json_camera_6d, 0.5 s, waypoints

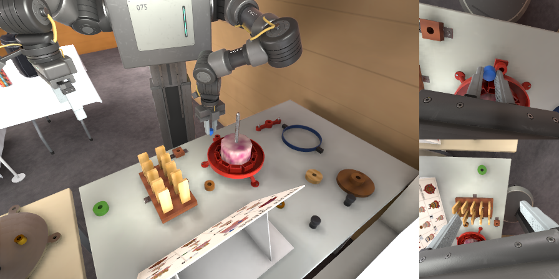R -354 -86 557, 3 76 65, -73 -43 53, 110. L 5 -40 912, 3 75 66, 87 -34 35, 22. Base. Camera 669, -3 -76 -65
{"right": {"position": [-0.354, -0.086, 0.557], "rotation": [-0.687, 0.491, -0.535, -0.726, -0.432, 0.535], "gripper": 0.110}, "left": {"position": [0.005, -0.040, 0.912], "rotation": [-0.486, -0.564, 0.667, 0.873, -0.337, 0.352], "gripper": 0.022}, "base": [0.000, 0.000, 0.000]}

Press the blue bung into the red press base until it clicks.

{"right": {"position": [-0.354, -0.086, 0.557], "rotation": [-0.687, 0.491, -0.536, -0.726, -0.433, 0.535], "gripper": 0.110}, "left": {"position": [0.034, -0.045, 0.919], "rotation": [-0.486, -0.564, 0.667, 0.873, -0.341, 0.348], "gripper": 0.000}, "base": [0.000, 0.000, 0.000]}
